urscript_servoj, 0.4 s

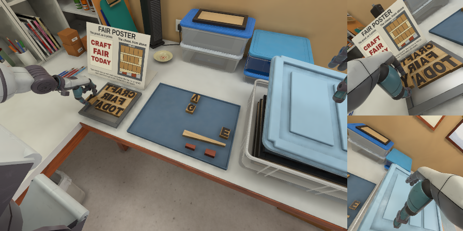R joints 92 49 -53 124 58 -100 60, 652 -168 1198, 0 0 -100, 100 0 0, 119, tips 21 -14 152, 30 130 154, 6 130 155. L joints 99 105 -114 105 62 -17 27, 450 707 852, 6 2 -100, -99 -13 -6, 28, tips 21 -25 153, 22 -91 154, 9 -55 78. Torso joints 503. Camera 165 37 1464, 52 30 -80, 50 -87 0
servoj([1.6070, 0.8616, -0.9336, 2.1589, 1.0088, -1.7367, 1.0541]) # right
rq_move(0) # right
set_thumb([0.021, -0.014, 0.152]) # right
set_index([0.030, 0.130, 0.154]) # right
set_middle([0.006, 0.130, 0.155]) # right
servoj([1.7251, 1.8411, -1.9842, 1.8390, 1.0751, -0.3008, 0.4731]) # left
rq_move(195) # left
set_thumb([0.021, -0.025, 0.153]) # left
set_index([0.022, -0.091, 0.154]) # left
set_middle([0.009, -0.055, 0.078]) # left
set_torso([0.503])

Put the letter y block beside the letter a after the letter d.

servoj([1.7308, 1.8357, -2.0006, 1.8341, 1.0524, -0.2935, 0.4943]) # left
rq_move(228) # left
set_thumb([0.022, -0.037, 0.151]) # left
set_index([0.023, -0.079, 0.153]) # left
